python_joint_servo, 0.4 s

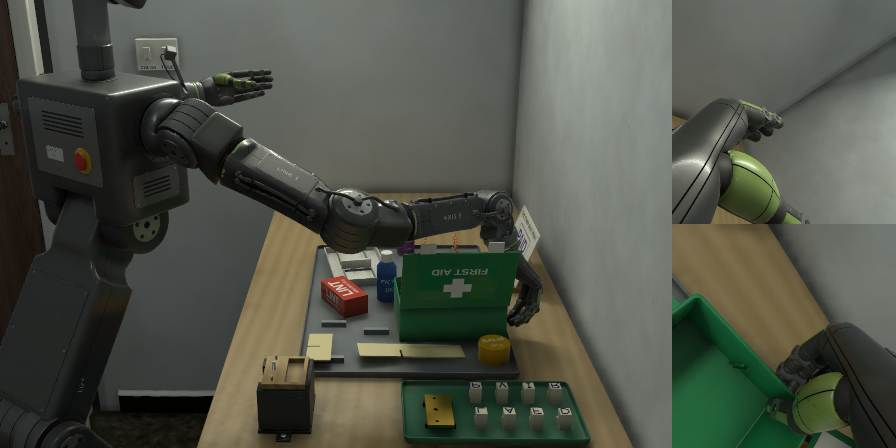R joints 28 60 -15 54 46 -72 18, 410 -664 46, -34 11 -93, 68 -65 -32, 7, tips 15 36 125, 21 58 126, 4 58 126, -12 60 122, -28 60 109. L joints 27 13 -28 137 6 -60 113, 465 4 429, 42 -90 8, -91 -42 0, 96, tips 15 12 123, 21 -106 124, 4 -106 125, -13 -107 122, -28 -104 102. Torso joints 447. Base. Camera -907 -1270 778, 74 57 -35, 61 -79 -2
right.servo_j([0.492, 1.053, -0.269, 0.943, 0.807, -1.261, 0.315])
right.gripper.move(0.007)
right.move_thumb(0.015, 0.036, 0.125)
right.move_index(0.021, 0.058, 0.126)
right.move_middle(0.004, 0.058, 0.126)
right.move_ring(-0.012, 0.060, 0.122)
right.move_little(-0.028, 0.060, 0.109)
left.servo_j([0.476, 0.224, -0.490, 2.392, 0.098, -1.055, 1.980])
left.gripper.move(0.096)
left.move_thumb(0.015, 0.012, 0.123)
left.move_index(0.021, -0.106, 0.124)
left.move_middle(0.004, -0.106, 0.125)
left.move_ring(-0.013, -0.107, 0.122)
left.move_little(-0.028, -0.104, 0.102)
torso.move(0.447)
base.move(0.000, 0.000, 0.000)

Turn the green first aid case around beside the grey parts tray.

right.servo_j([0.492, 1.052, -0.269, 0.941, 0.806, -1.260, 0.314])
right.gripper.move(0.000)
right.move_thumb(0.017, 0.055, 0.118)
right.move_index(0.020, 0.047, 0.122)
right.move_middle(0.004, 0.050, 0.123)
right.move_ring(-0.012, 0.049, 0.122)
right.move_little(-0.028, 0.052, 0.109)
